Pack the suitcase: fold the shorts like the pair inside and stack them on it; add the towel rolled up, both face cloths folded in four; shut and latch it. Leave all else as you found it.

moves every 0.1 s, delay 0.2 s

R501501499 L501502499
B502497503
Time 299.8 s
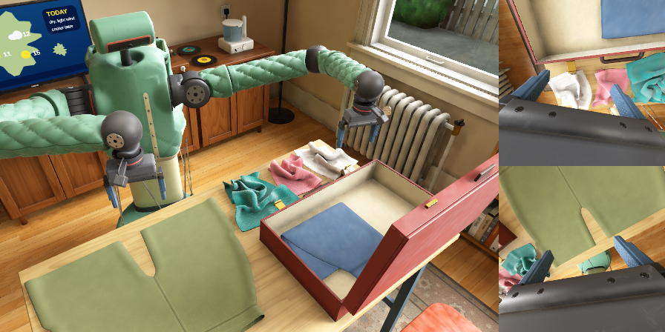C539 R434666416500600500403500474110e314633435 L596680501500600500403500474110e579656622

B508489510
L501502499 B515478520
B521469529
B528461536
B533455543
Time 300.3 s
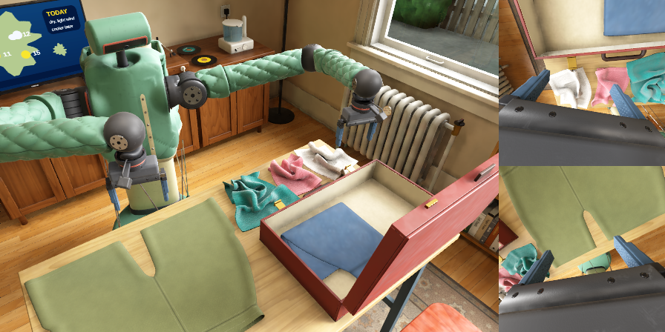C539 R437666411500600500405500469110e316633423 L594680506500600500405500469110e570655624

R500505495 B538451550
B538450549
B536451546
B533453543
B528459537
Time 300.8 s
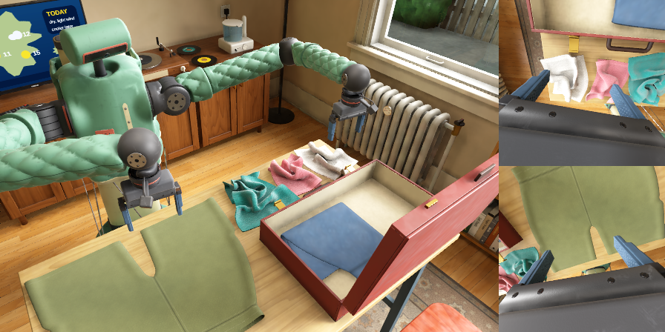C539 R450667396500600500412500453110e327635386 L588680517500600500412500453110e543650628

B522467531
B515478521
B508488511
hold
hold
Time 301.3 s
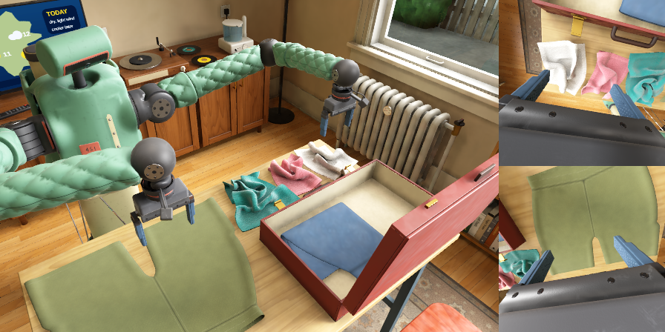C539 R457666390500600500417500444110e337634368 L583680523500600500417500444110e527652630

hold
hold
hold
L501500496
hold
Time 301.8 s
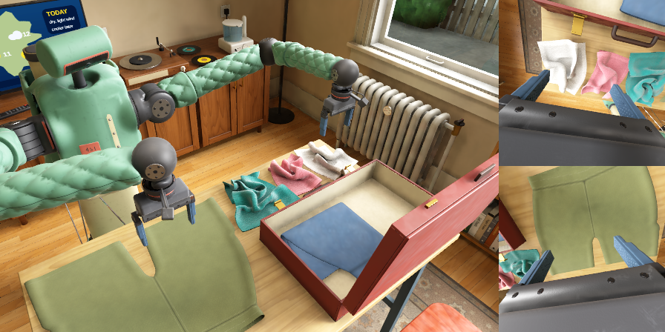C539 R457666390500600500417500444110e336634367 L583680523500600500417500444110e527651630

hold
hold
L500500497
hold
L501501497
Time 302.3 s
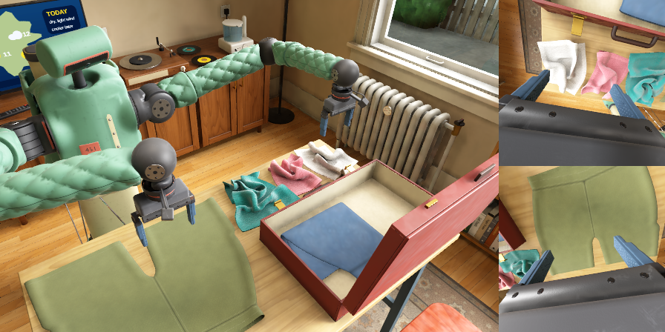C539 R457666390500600500417500444110e336634367 L583680523500600500417500444110e527651630

hold
hold
L501501498499499500500
L501502498e500520507
L502502498499499501500e500515505
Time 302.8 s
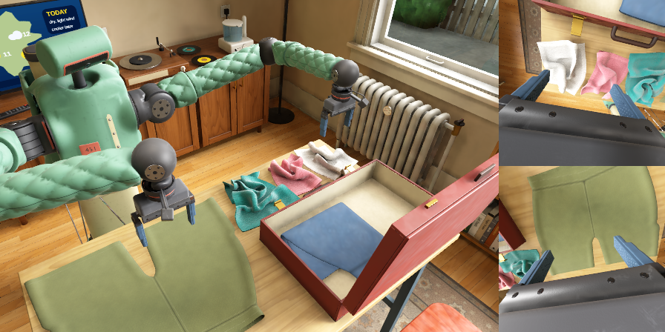C539 R457666390500600500417500444110e336634367 L583680523500600499417500444110e527652630

L502501497499498501500e500518506
L502503497499498501500e500519506
L502503497499498501500e500518506
L502503497498498501500e500518506
L502503497498498500500e499520508
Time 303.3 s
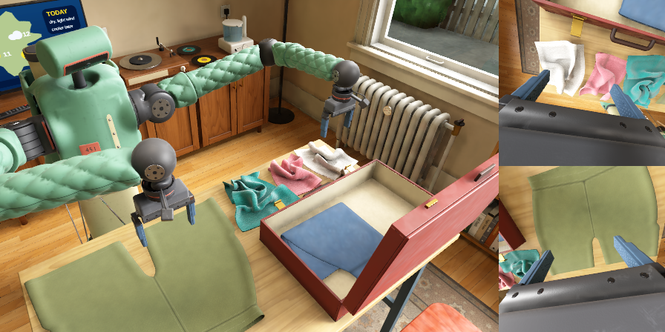C539 R457666390500600500417500444110e336634367 L583682523499600497419497441110e527652630

L502504496498497500500e500520506
L503504495498497501500e500516505
L503504495497498502500e499515506
L502504494497498501500
L502504493497497501500
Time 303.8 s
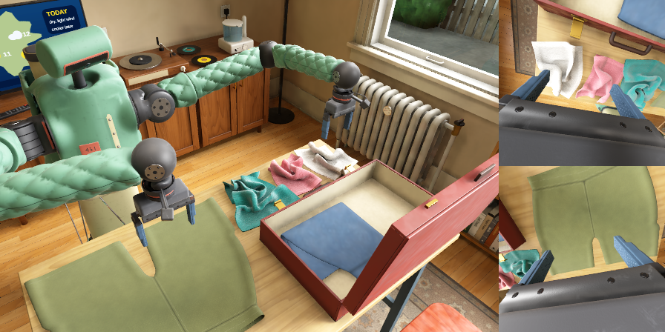C539 R457666390500600500417500444110e336634367 L584684523497600492422493438110e527656632

L502504492498497502500e499509504
L502505491497497502500e499505503
L501537493503497505500e508548497
L502505489497497502500e507544497
L504489483493498500500e501505501
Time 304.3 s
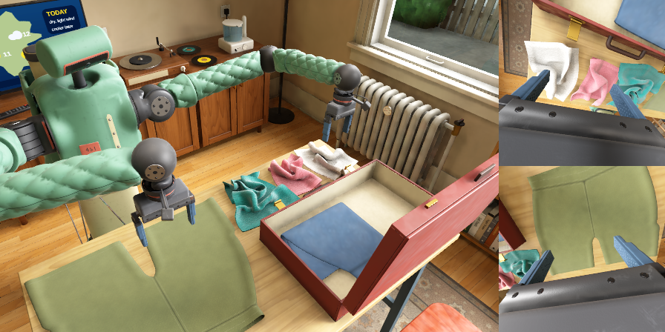C539 R457666390500600500417500444110e336634367 L583690522494599489426488434110e529670631

L501487489495497500500e494473511
L498506489497497502500
L499505489497497502500
L500507487497498502500
L501506485497498502500
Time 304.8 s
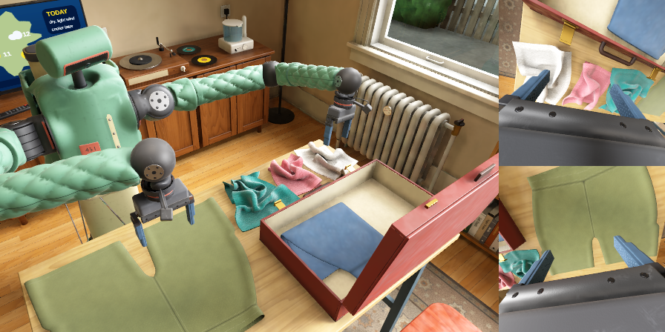C539 R457666390500600500417500444110e336634367 L583689516492598479430480431110e531677628

L500504484497497503500
L498503483497497503500e497490506
Re499493502 L497502482497498502500e497485506
L498502482497499502500
L497501480497498502500
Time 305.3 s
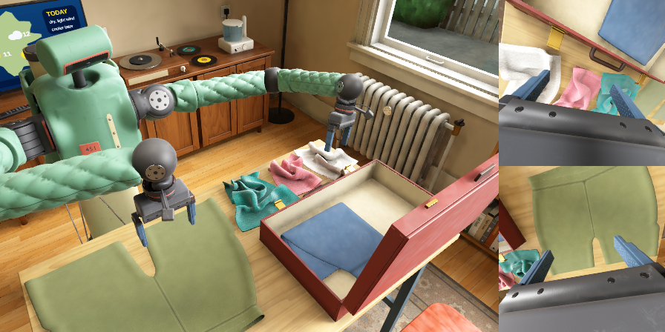C539 R457666390500600500417500444110e336634367 L582691509489596474434473430110e533681625

Re499495502 L497502479497498502500e499493501
L496503480497499502500e500491502
L495500480497500502500e500495501
L494500479498500501500e502496498
L494499479498500501500e502495497
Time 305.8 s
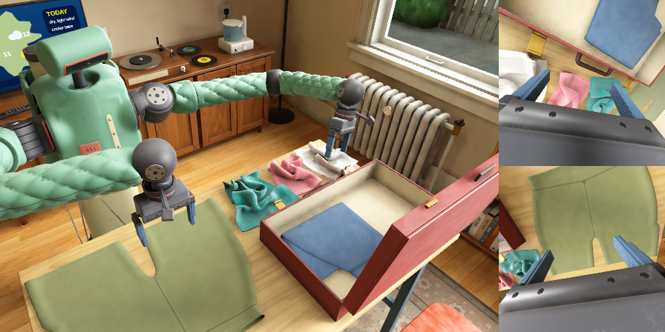C539 R457666390500600500417500444110e336634368 L580691499486594468437466430110e536683619

L494498479e502495497
L494498479499501501500e502496497
L493497479499501501500e503494495
L493496478e502496496
L492495478499501500500e503495494
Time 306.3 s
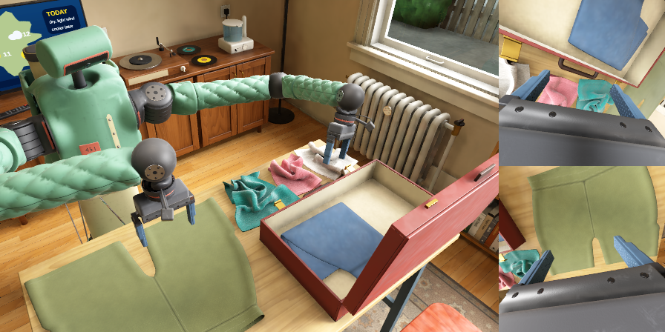C539 R457666390500600500417500444110e336634368 L577690489484593466437464431110e539683612

L492495478499501500500e502494496
L492493479e503492494
L491492478499501500500e503490494
L492492479e503491493
L492491480e503491494
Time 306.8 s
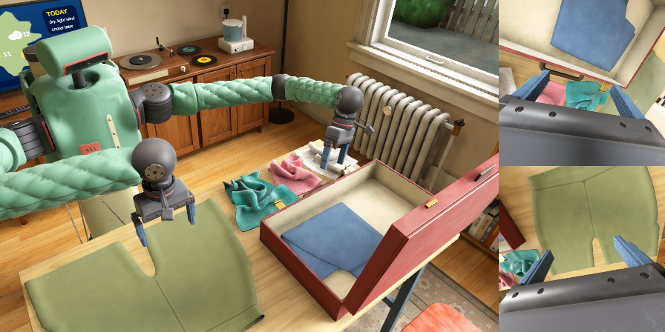C539 R457666390500600500417500444110e336634368 L572686477483592465436463433110e542680604

L491491480500501499500e503490494
Re499494502 L491490481e502488494
L491489481500501499500e501487494
L492489482e501488495
L492489483500500498500e501488495
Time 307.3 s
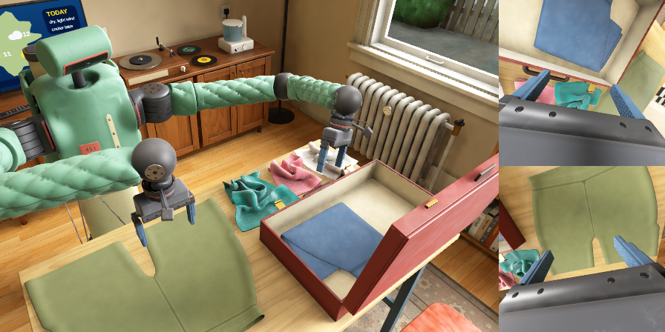C539 R457666390500600500417500444110e336634368 L567680467484592465434463434110e544675596

L491489484501501498500e500486497
L491490485501501498500e500485497
L491490486501501498500e500485496
L491491487502502498500e500484495
L491493488503502498500e500486495
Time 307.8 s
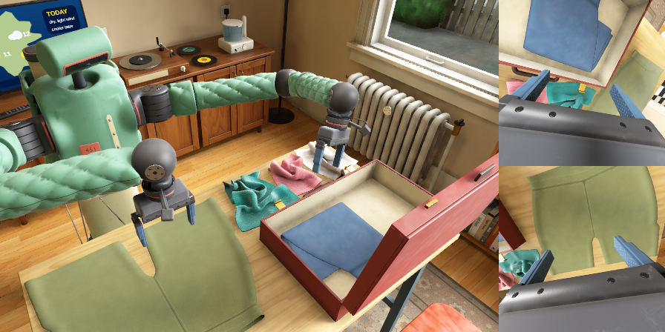C539 R457666390500600500417500444110e336633368 L563674460486593466432466435110e545668590

L491494489503502498500e499484497
L491495491504503497500e499484496
L492495493504504497500e499486496
L492497494505504498500e498484498
L492498495505503498500e498484498
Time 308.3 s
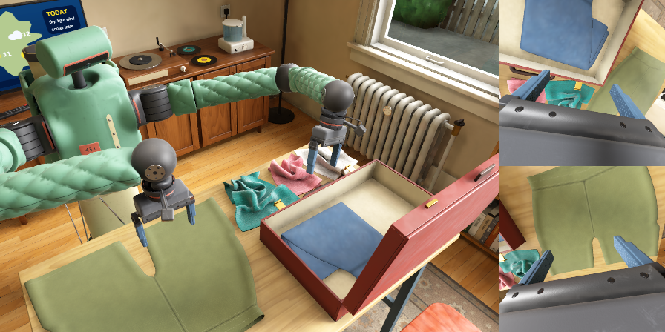C539 R457666390500600500417500444110e336633368 L558670455489596473427474436110e546659584

L492497496505503497500e498486498
L493497497505504497500e497483500
L494498497505504497500e497484500
L495498498505503498500e497486500
L496499499505502498500e497487501
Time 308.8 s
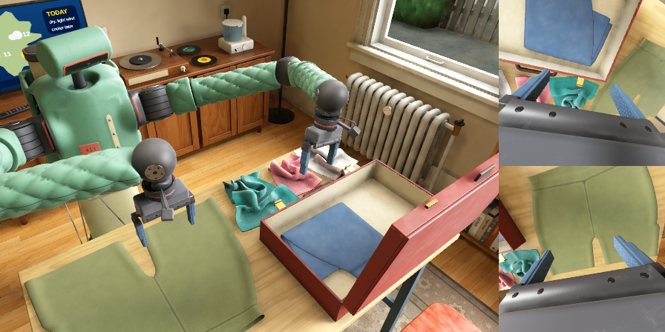C539 R457666390500600500417500444110e336633368 L554668454492598482422483439110e545650580

L497497500505502498500e497487501
L497497500505502498500
L497498500504502498500e497490503
L497498500504502498500e496487504
L497498500504502498500
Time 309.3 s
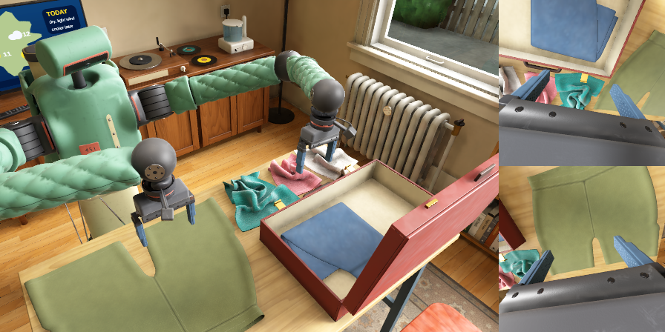C539 R457666390500600500417500444110e336633368 L552666454496600491419491442110e543644577

L498498500503501498500e497491504
L499498500503501499500
L499498501503501499500e497492506
L499499501502501499500e497492506
L499499500502501499500e497494507
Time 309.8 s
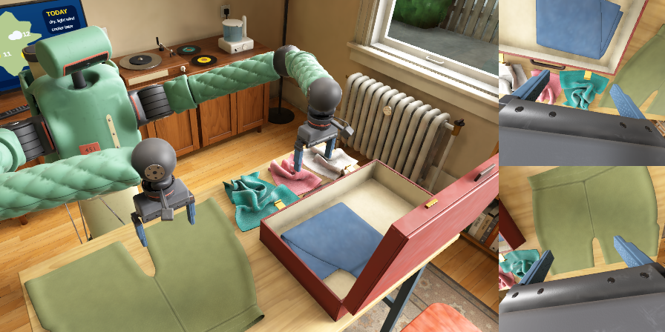C539 R457666390500600500417500444110e336633368 L551664455498600497418497443110e542638576

Le498496506
L500501499502500499500
L500500499
hold
hold
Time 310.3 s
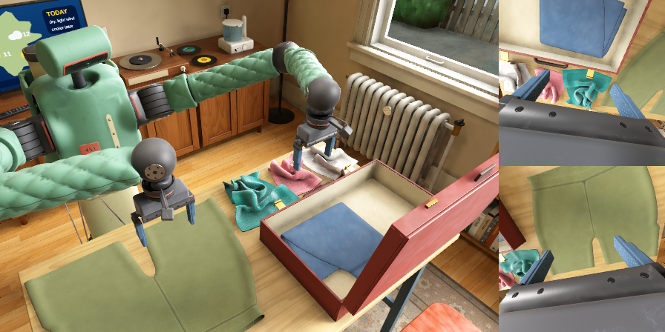C539 R457666390500600500417500444110e336633368 L551664456500600500417500444110e541636575

L499501499
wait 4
L500502498
L500502497
L500502497
hold
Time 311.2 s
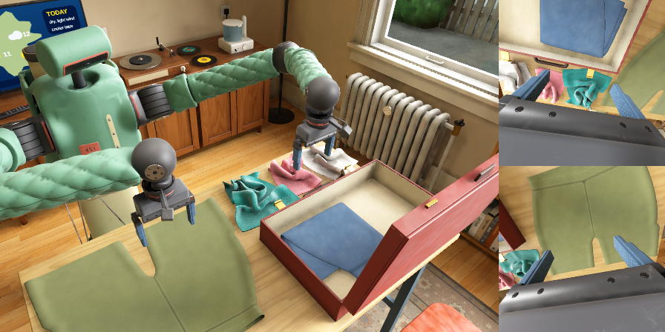C539 R457666390500600500417500444110e336633368 L551664456500600500417500444110e541636575

hold
R499503509500500500497 L496502492500500500497
R499505520 L491502486500500500490
R500507532500500500490 L486503479
R500508541501500500487 L483504473500500500485e498491486
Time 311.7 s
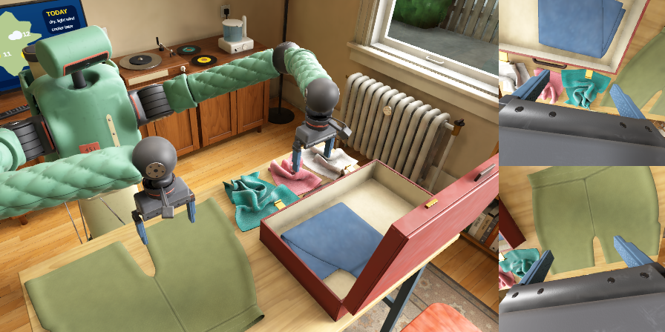C539 R457667395500600500417500444107e336633368 L549664453500600500417500444109e542635573

R500510543 L482506471e497489483
R499511543500500500493 L482506471500500500494
R500512541 L483508472
R501512540501500500494 L483509471500500500493
R501514538 L483511471
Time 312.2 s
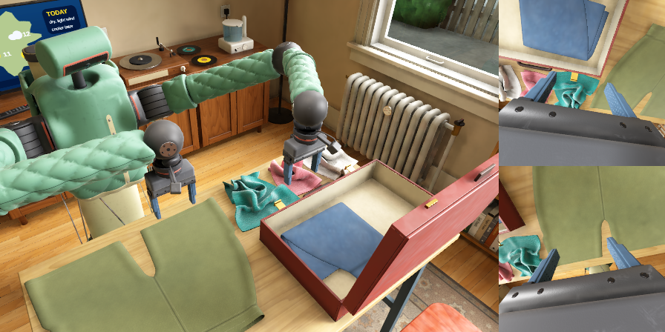C539 R457672418500600499417500444087e342632370 L540666439500600500417500444088e541631560

R501514536501500500493e516493507 L483511471500501500494e497493482
R501515535e517492508 L483511471e496493482
R501515534500500500495 L484512472500500500494e497496482
R502516532 L485513472e497498481
R504516530501500500496 L485513471500500500497e496497481
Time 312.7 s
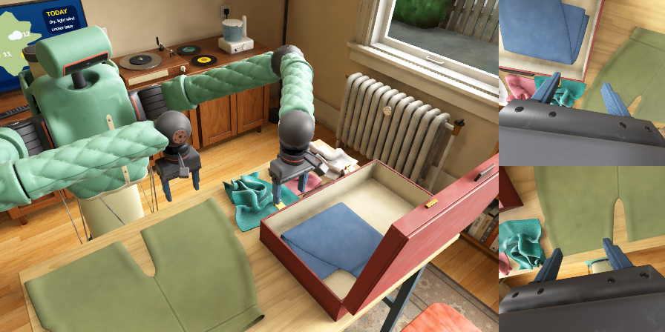C539 R458679439500600500417500444069e352631372 L530672424500600500417500445069e539629545

R504518529 L484516471e496499480
R503519527500500500496 L485519471500500500496e496499481
R503520527 L486521471e496500481
R504521527500500500497 L486523472499500499496e497504481
R504523526 L485527472e497506480
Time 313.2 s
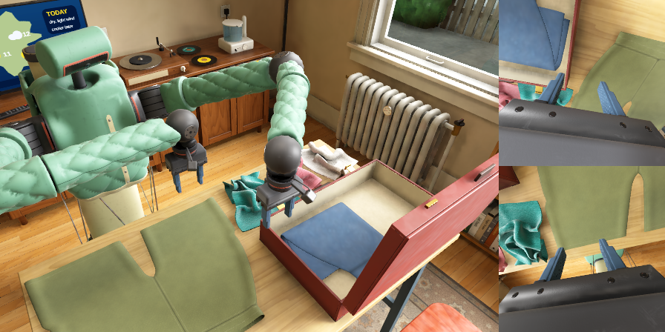C539 R460688455500600499417500444061e362632376 L522680408500600501417500444062e536629530

R504524524501500500496 L486528472500500500497e496506479
R504525523 L487531471e496507478
R504526523501500499496 L486533471500500500496e496509478
R504527522 L486535472e495510478
R505529521500500500497 L487537472500500500496e495512478
